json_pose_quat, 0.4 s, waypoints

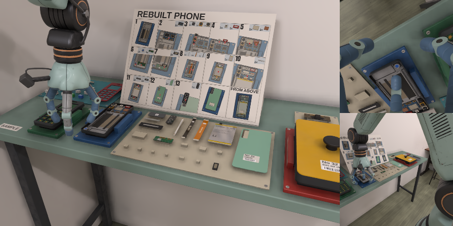R 390 123 58, -13 7 -99, 82 57 -7, 72, tips 0 -43 147, 39 22 146, -39 23 147. Camera -39 -345 397, 79 38 -48, 42 -91 -2
{"arm": {"position": [0.390, 0.123, 0.058], "rotation": [0.072, -0.464, -0.883, 0.001], "gripper": 0.072, "thumb": [0.000, -0.043, 0.147], "index": [0.039, 0.022, 0.146], "middle": [-0.039, 0.023, 0.147]}}

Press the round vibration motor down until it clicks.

{"arm": {"position": [0.381, 0.128, 0.058], "rotation": [0.101, -0.463, -0.881, 0.000], "gripper": 0.074, "thumb": [0.000, -0.044, 0.146], "index": [0.038, 0.022, 0.147], "middle": [-0.039, 0.022, 0.147]}}
